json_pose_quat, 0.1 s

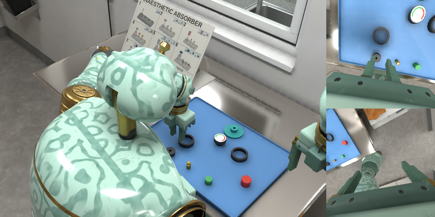R 331 -279 361, 0 0 -100, -5 -100 0, 110. L 356 207 94, 5 1 -100, 16 -99 -1, 29. Base. Camera -208 -497 993, 44 61 -66, 81 -58 0
{"right": {"position": [0.331, -0.279, 0.361], "rotation": [0.002, 1.000, -0.024, 0.000], "gripper": 0.110}, "left": {"position": [0.356, 0.207, 0.094], "rotation": [0.005, -0.996, -0.080, -0.025], "gripper": 0.029}, "base": [0.000, 0.000, 0.000]}

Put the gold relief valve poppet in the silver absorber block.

{"right": {"rotation": [0.001, 1.000, -0.024, 0.000]}, "left": {"position": [0.351, 0.159, 0.080], "rotation": [0.001, -0.997, -0.080, -0.010]}}
